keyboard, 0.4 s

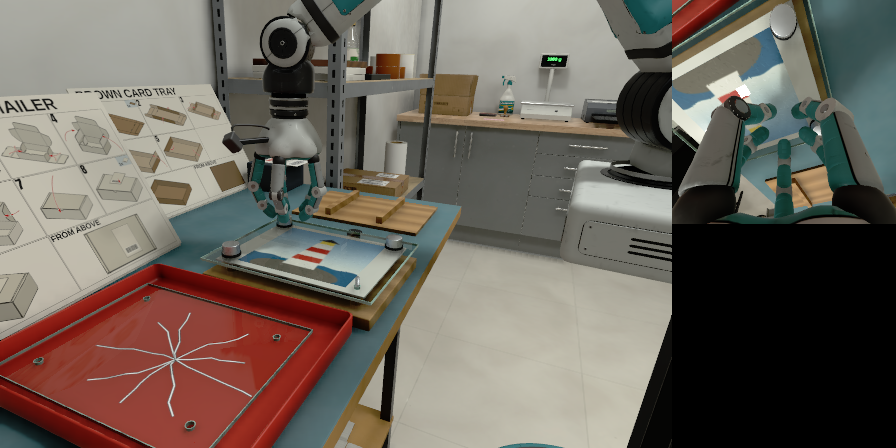R -71 220 671, 0 100 0, 23 0 97, 40, tips 0 -28 146, 27 -8 147, 17 22 147, -16 23 147, -27 -9 147. Base. Camera 315, 1 34 94, 100 -3 0

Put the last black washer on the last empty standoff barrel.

> d73 w65 q11
